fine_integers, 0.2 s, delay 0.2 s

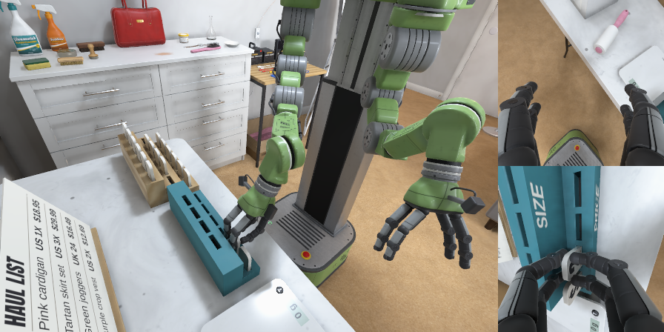R 614 171 60, 43 -6 -90, -90 8 -43, 3, tips 18 -27 148, 18 -7 133, -18 -8 132, -18 -27 148. L 421 490 187, 36 31 -88, 74 -67 8, 126, tips 18 74 147, 18 -74 147, -18 -74 147, -18 74 147. Base. Camera 895 496 611, -54 -59 -60, -77 64 6
61378,17135,6018,-19006,20788,-4882,321,1843,-2658,14812,1842,-737,13332,-1842,-794,13236,-1842,-2696,14762,42135,49020,18671,-26598,-12156,-7148,12610,1842,7401,14657,1842,-7408,14653,-1842,-7408,14653,-1842,7408,14653,0,0,0

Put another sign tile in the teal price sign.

61368,17121,6039,-18998,20788,-4882,703,1843,-3016,14714,1842,-646,13331,-1842,-484,13448,-1842,-2996,14762,42121,48998,18683,-26589,-12148,-7153,12610,1842,7401,14657,1842,-7409,14653,-1842,-7409,14653,-1842,7409,14653,0,10,1
